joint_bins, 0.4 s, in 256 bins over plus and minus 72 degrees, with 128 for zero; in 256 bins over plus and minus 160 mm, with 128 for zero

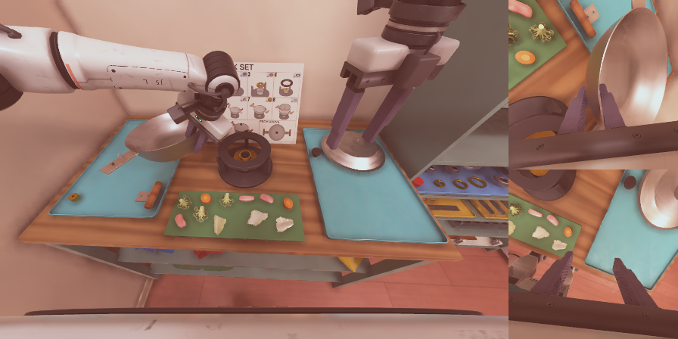R joints 115 45 -90 103 -68 103 -132, 421 -200 268, 0 0 -100, 22 -97 0, 74. L joints 106 18 -110 89 -97 98 38, 534 186 145, 22 48 -85, 43 74 52, 23. Torso joints 380. Base. Head 0 50. Camera 148 0 494, 64 0 -77, 0 -100 0

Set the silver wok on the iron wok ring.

128 128 128 128 128 128 128 147 132 135 133 148 124 117 112 0 128 128 128 128 128 128
